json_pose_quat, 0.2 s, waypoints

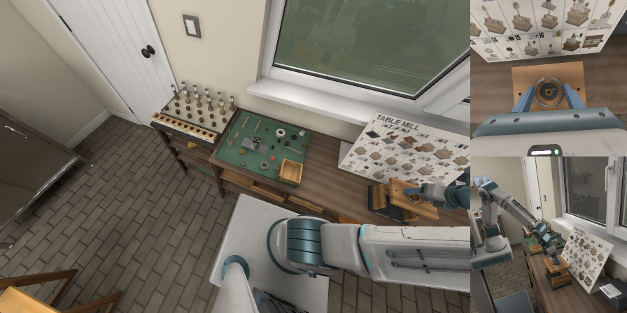R 403 -433 148, 34 -2 -94, -5 -100 0, 61. Base. Camera -14 173 754, 47 18 -87, 35 -94 0
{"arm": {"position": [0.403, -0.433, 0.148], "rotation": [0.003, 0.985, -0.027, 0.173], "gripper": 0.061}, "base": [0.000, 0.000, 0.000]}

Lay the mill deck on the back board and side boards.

{"arm": {"position": [0.403, -0.433, 0.145], "gripper": 0.050}}
